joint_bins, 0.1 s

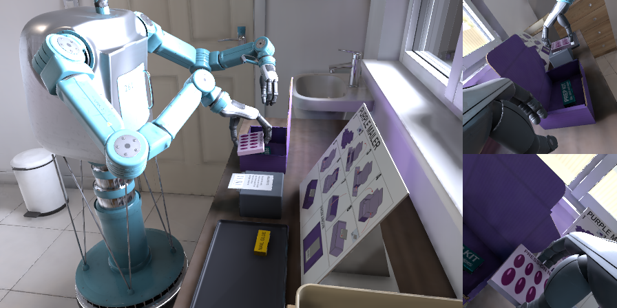R joints 53 29 -55 118 16 -87 57, 531 -97 138, 17 4 -98, 98 10 18, 70, tips 16 3 125, 21 88 125, 4 88 125. L joints 49 41 -22 81 89 -82 -44, 543 257 137, -7 -23 -97, -48 86 -17, 30, tips 15 -24 125, 21 -69 126, 4 -70 126. Torso joints 265. Base. Camera 657 -1038 586, -17 87 -46, 98 18 -4

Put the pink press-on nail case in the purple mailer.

133 112 123 113 128 124 129 148 128 128 128 128 128 128 128 128 128 128 128 128 128 128 128 128 80 128 128 128 128 128 128 128 128 128 128 128 128 128
